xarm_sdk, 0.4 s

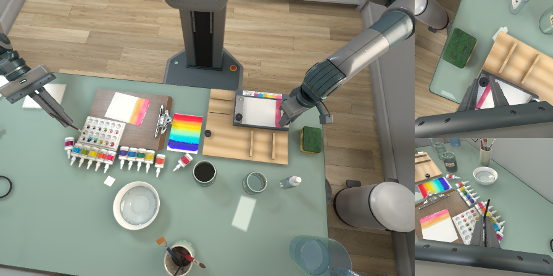R 652 -340 141, 48 48 -73, 71 -70 0, 5. L 528 387 55, 0 0 -100, 56 -83 0, 32. Base. Camera 863 145 770, -31 -5 -95, -12 99 -1
right.set_servo_cartesian([652.5, -339.8, 141.0, 179.8, -42.9, 45.5])
right.set_gripper_position(31)
left.set_servo_cartesian([528.2, 386.9, 55.3, 179.9, 0.0, 34.2])
left.set_gripper_position(211)
base.move(0.0, 0.0, 0.0)

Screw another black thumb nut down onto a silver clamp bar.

right.set_servo_cartesian([652.5, -339.7, 140.8, 179.8, -42.9, 45.5])
right.set_gripper_position(0)
left.set_servo_cartesian([528.0, 387.3, 57.1, 179.9, 0.3, 99.5])
